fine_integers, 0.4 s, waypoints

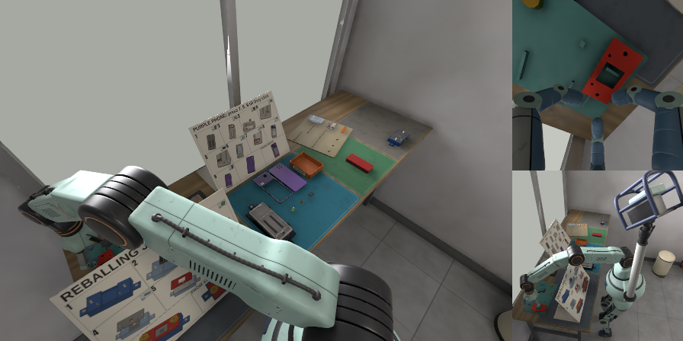R 600 294 61, 0 0 -100, 2 100 0, 43, tips 0 -30 132, 25 14 132, -26 15 132. Base. Camera 27 155 768, 50 -47 -72, -69 -73 0
60002,29428,6062,364,31414,-31,4293,0,-2964,13220,2529,1448,13230,-2561,1486,13246,0,0,0

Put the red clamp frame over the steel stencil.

60293,29113,1092,540,31426,-19,4316,0,-2981,13268,2552,1462,13242,-2614,1519,13238,3,-7,0
